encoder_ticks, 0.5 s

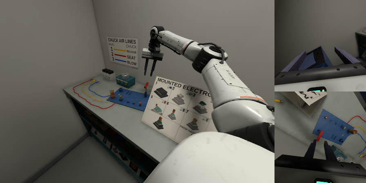R joints 112 58 -98 54 -87 95 -138, 553 -541 1106, 19 -2 -98, 72 68 12, 35. L joints 9 74 60 129 -111 94 7, 399 490 1341, 94 21 -26, 11 -93 -34, 128. Torso joints 386. Base. Head -42 34. Camera 136 -59 1374, 62 -55 -56, -67 -74 0
3328,2706,930,2659,1056,3129,481,35,2145,2885,2727,3517,790,3115,2127,128,386,0,0,2048,1571,2434

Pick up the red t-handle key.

3258,2531,913,2347,1071,3192,524,35,2145,2886,2726,3518,791,3115,2128,128,386,0,0,2048,1572,2434
